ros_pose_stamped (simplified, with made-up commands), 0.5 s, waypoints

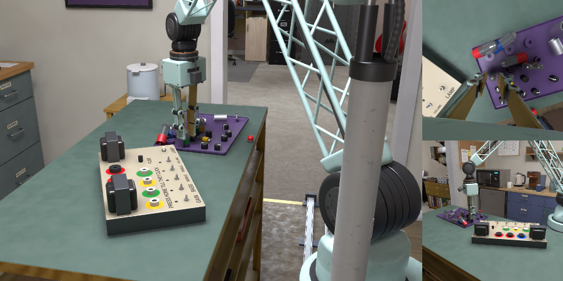R 741 -284 61, 0 0 -100, -8 -100 0, 35. Base. Camera -225 803 595, 58 -73 -37, -79 -62 -1
pose: {position: {x: 0.7413, y: -0.2839, z: 0.0611}, orientation: {x: -0.999, y: 0.039, z: 0.001, w: 0.001}}
gripper: {position: 0.0348}
base: {forward: 0.0000, left: 0.0000, turn_left: 0.000}

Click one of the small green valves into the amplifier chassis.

pose: {position: {x: 0.7410, y: -0.2839, z: 0.0480}, orientation: {x: -0.999, y: 0.040, z: 0.000, w: 0.001}}
gripper: {position: 0.0000}
